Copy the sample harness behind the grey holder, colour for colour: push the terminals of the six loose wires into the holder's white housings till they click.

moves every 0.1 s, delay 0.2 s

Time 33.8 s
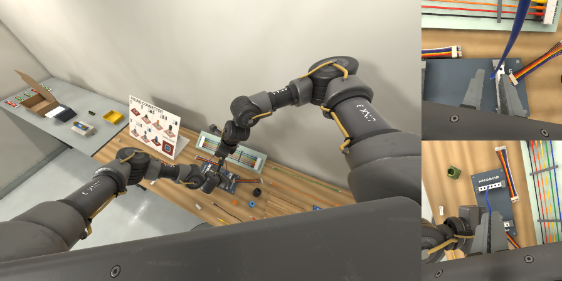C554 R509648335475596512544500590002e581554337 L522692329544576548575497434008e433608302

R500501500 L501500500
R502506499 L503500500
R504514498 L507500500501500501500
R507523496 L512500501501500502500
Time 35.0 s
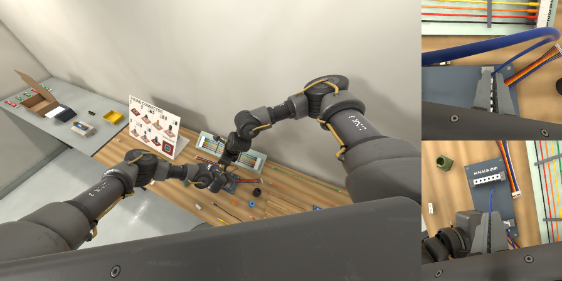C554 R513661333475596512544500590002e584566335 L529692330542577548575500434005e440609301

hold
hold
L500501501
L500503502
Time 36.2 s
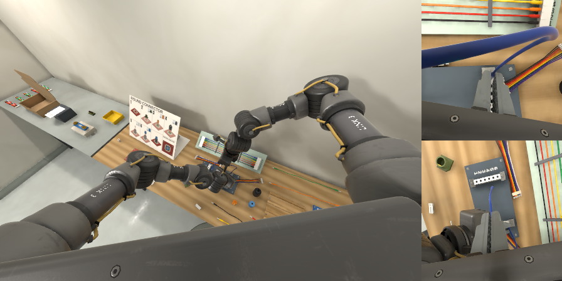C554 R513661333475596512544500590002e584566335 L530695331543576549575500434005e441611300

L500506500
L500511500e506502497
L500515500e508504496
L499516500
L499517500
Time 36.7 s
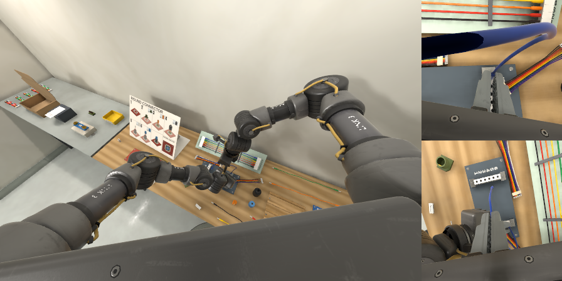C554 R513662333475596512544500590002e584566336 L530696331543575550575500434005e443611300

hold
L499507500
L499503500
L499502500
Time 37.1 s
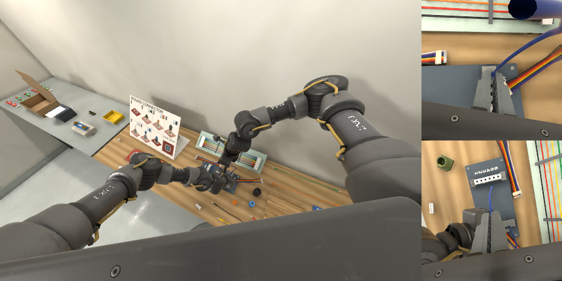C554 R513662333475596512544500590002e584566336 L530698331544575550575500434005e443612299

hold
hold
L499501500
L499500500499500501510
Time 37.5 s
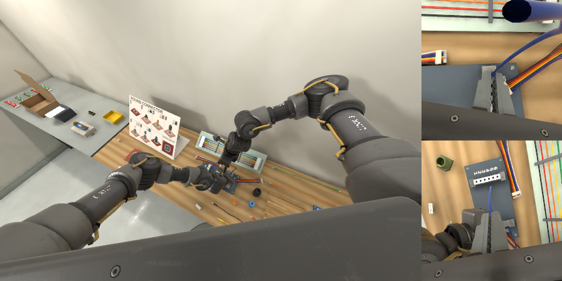C554 R513661333475596512544500590002e584565335 L530698331543576549575500434005e443612299

hold
hold
hold
L500499500
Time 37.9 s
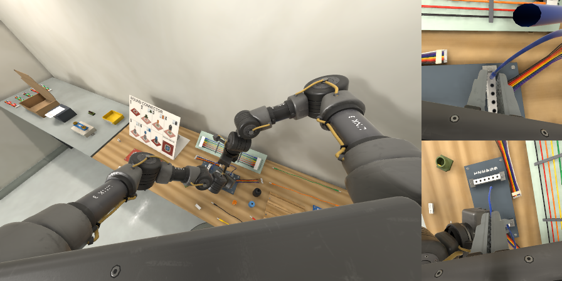C554 R513661333475596512544500590002e584565335 L529698330542577548575500434015e442611299

L501494500
L501489500500500500485
L500490500
hold
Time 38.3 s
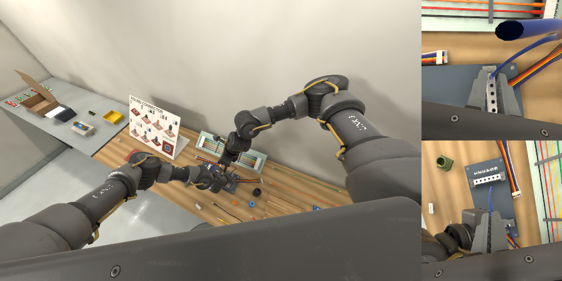C554 R513661333475596512544500590002e584565335 L530696331542577548575500434015e442611300

hold
hold
hold
hold
hold
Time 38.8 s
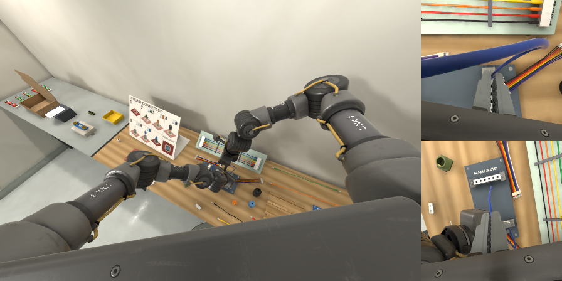C554 R513661333475596512544500590002e584566335 L530695331542577548575500434005e441610300

L500503500
L500507500
L500510500
L500513500
L499514500
hold
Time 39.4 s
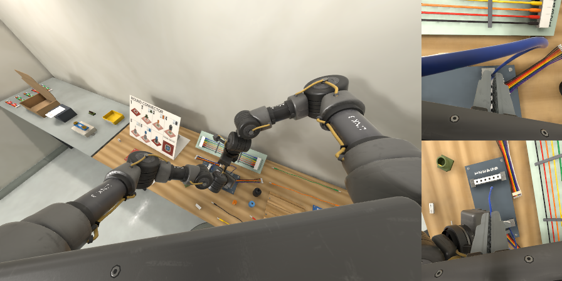C553 R513661333475596512544500590002e585566336 L530695332543575549576500434005e442611300

L499506499e503499501
L499500499499500502500e502496503
L499499499
hold
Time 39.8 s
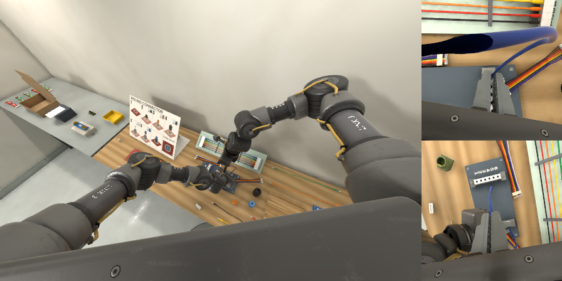C554 R513662333475596512544500590002e584566335 L530696331543576549575500434005e442611300

hold
hold
L499498499
L499497500500500500510
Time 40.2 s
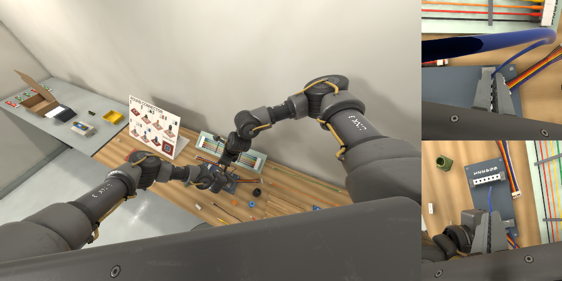C554 R513661333475596512544500590002e584565335 L530696331542576549575500434005e442610300

hold
L500497500
hold
hold
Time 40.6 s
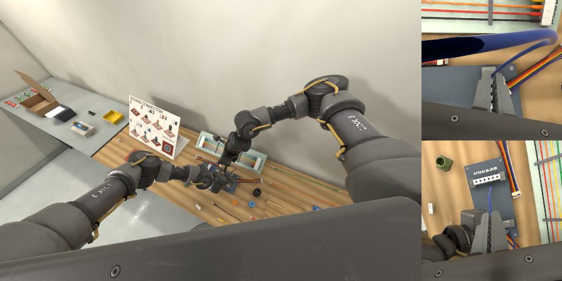C554 R513662333475596512544500590002e584565335 L530695331542577549575500434015e442610300

L500499500
L500498500500500500485
hold
hold
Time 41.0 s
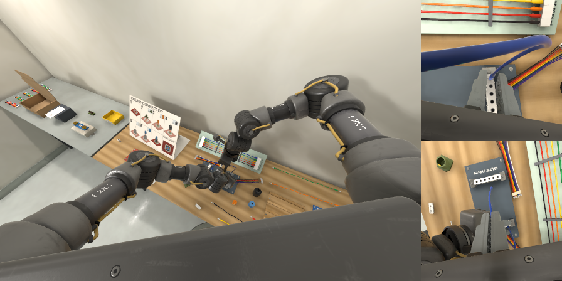C554 R513662333475596512544500590002e584566335 L530695331542577549575500434015e442610300

hold
hold
hold
hold
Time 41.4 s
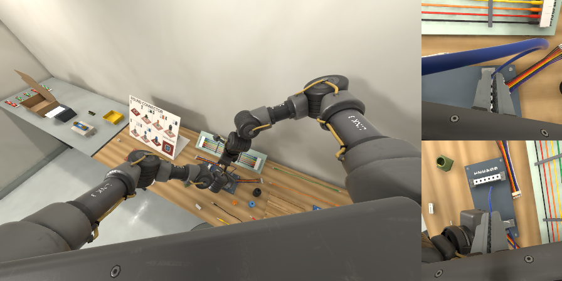C554 R513662333475596512544500590002e584566335 L530695331542576549575500434005e442610300

hold
L500504500
L500508500
L499512499
L499515499
L499516499
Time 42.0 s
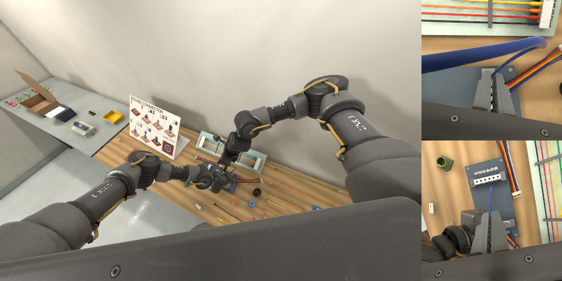C553 R513661333475596512544500590002e585566336 L530695332543575550576500435005e442611300

L499513500
L499505500
L499498499
L499497499
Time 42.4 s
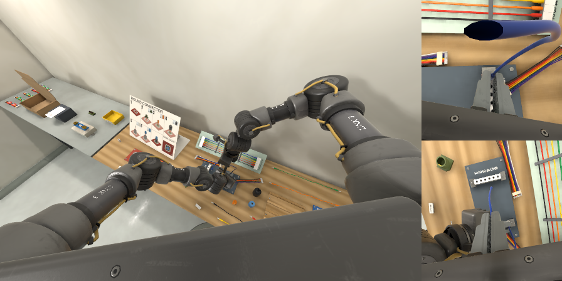C554 R513662333475596512544500590002e584566335 L530697331543575550576500435005e442611299

hold
hold
hold
L499496500
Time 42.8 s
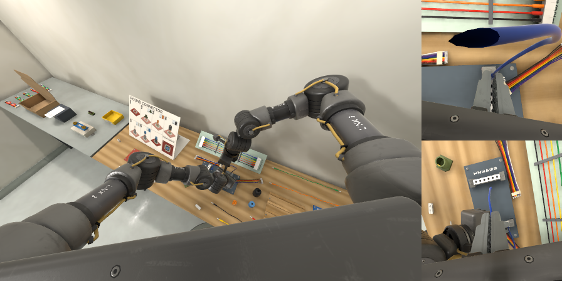C554 R513662333475596512544500590002e584565335 L529697330542577548575500434005e442611299

L500495500500500500510
hold
L499497499
hold
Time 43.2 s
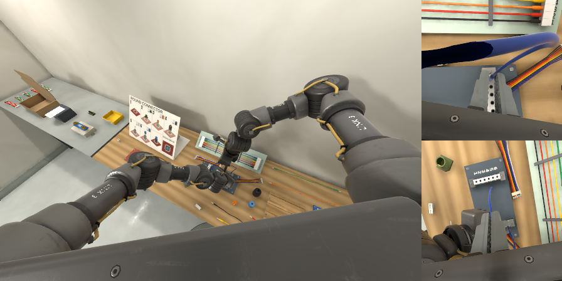C554 R513662333475596512544500590002e584565335 L530696331542577548575500434015e442611299

hold
L500499500
L500498500500500500485
hold
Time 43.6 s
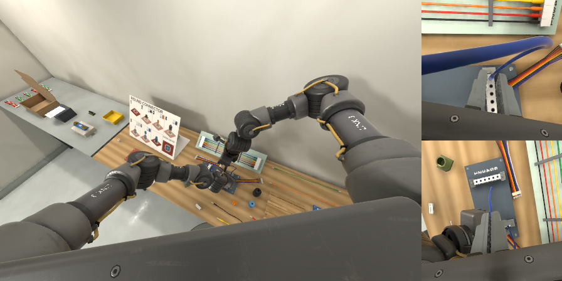C554 R513662333475596512544500590002e584566335 L530695331542577548575500434015e442611300

hold
hold
hold
hold
L500504499
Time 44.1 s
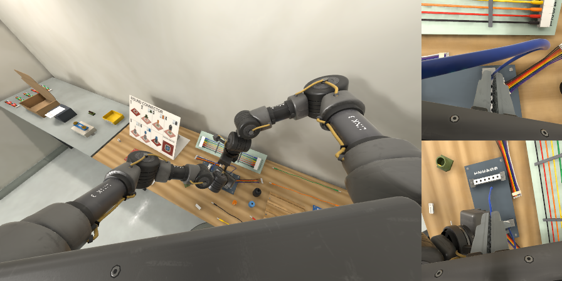C554 R513662333475596512544500590002e584566335 L530695331542577548575500434005e441610300

L500508499e504501499
L500512499
L499515500
L498516500
L498512500
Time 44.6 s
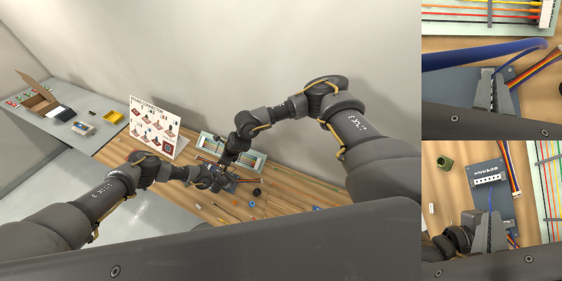C553 R513661333475596512544500590002e584566336 L530695332543575550576500435005e443611300

L499504499
L499498499
L499497499
hold
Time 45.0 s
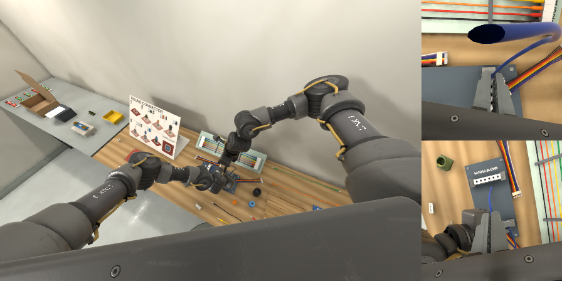C554 R513661333475596512544500590002e584566335 L530697331543576549576500434005e442611299

hold
hold
hold
L499497499501500500510
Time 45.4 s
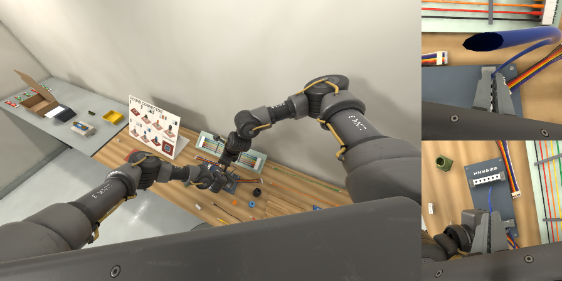C554 R513661333475596512544500590002e584565335 L529696330542577548575500434005e442611299

hold
L499491499
L499487499
L500490500
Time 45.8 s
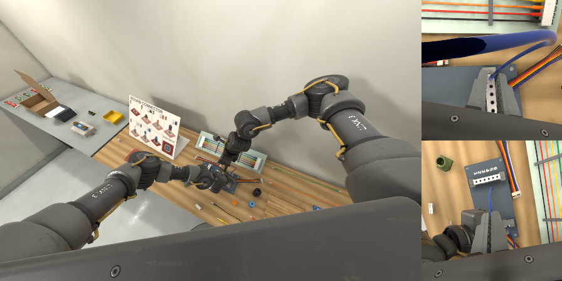C554 R513661333475596512544500590002e584565335 L530695330542577549575500434015e442610300

L500496501
hold
L500500500500500500485
hold
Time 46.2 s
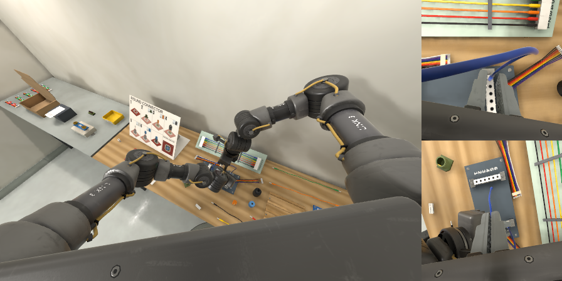C554 R513661333475596512544500590002e584565335 L529693331542577549575500434015e441609300

hold
hold
hold
hold
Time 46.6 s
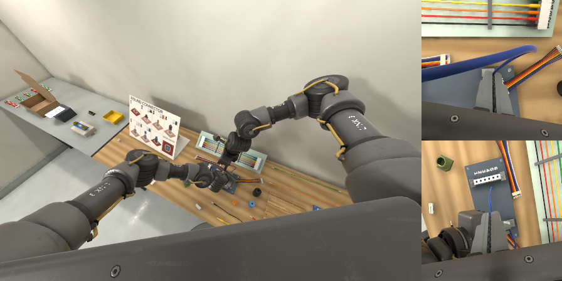C554 R513661333475596512544500590002e584565335 L530693331542577549575500434001e441609301

L500504500
L500508500
L500511500e505502497
L499513500e506503497
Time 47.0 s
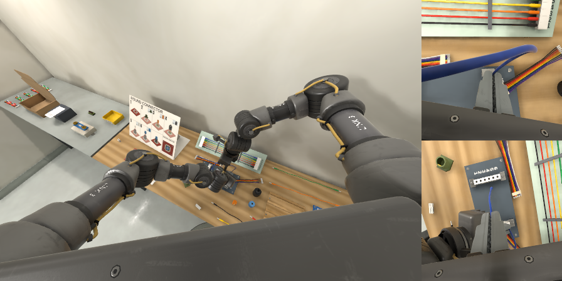C554 R513661333475596512544500590002e584565335 L530693331542576549576500434001e441610300

L499514500
hold
hold
hold
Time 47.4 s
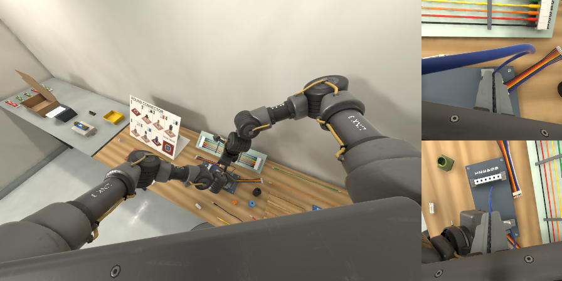C553 R513662333475596512544500590002e584566336 L530695331543575550576500435002e442610301

hold
L499505501
L499503501
L499502501
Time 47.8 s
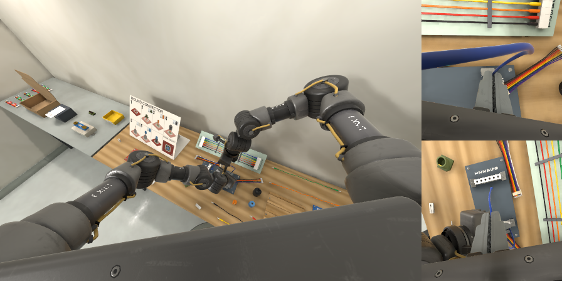C553 R513661333475596512544500590002e584566336 L530695331543575550576500434001e442610301

hold
hold
hold
L500500500500500500500 B500500500
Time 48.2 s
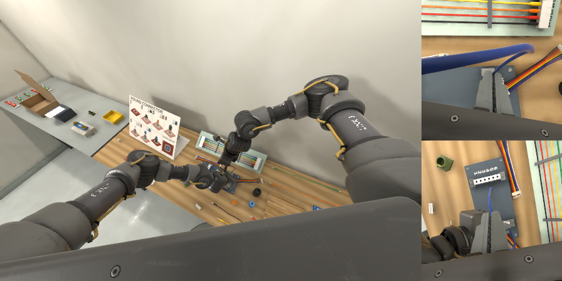C554 R513661333475596512544500590002e584566335 L530694331542576549575500434001e442610300

hold
hold
hold
hold
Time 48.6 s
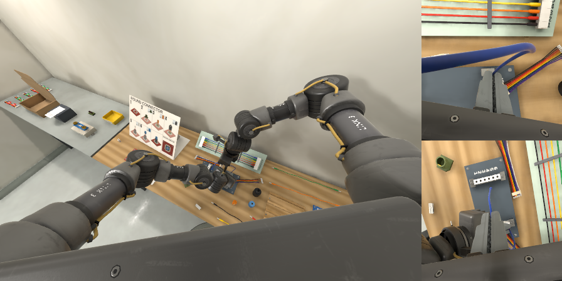C554 R513661333475596512544500590002e584565335 L530694330543576549575500434001e441610300

L500500500
hold
hold
hold
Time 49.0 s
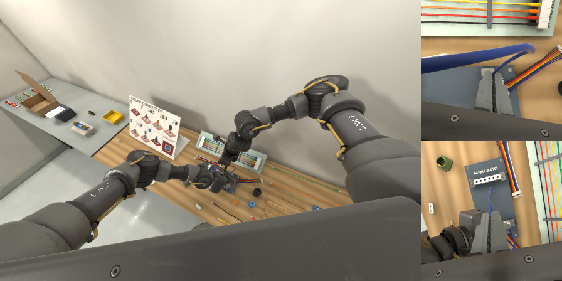C554 R513661333475596512544500590002e584565335 L530694331543576549575500434001e441610300

L500500500500500500518
hold
hold
hold
L500500499
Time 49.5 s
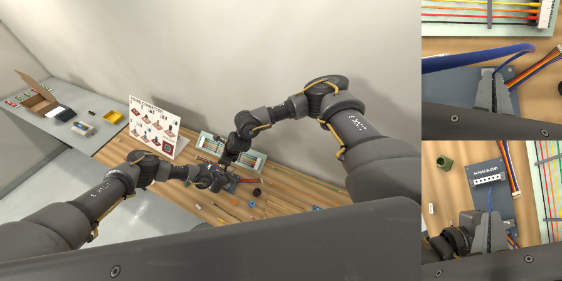C554 R513661333475596512544500590002e584566335 L530694331542576549575500434016e441610300

L496499494499500501500
L490497488
L479493485501500503500
L468489486502500504513e472493506
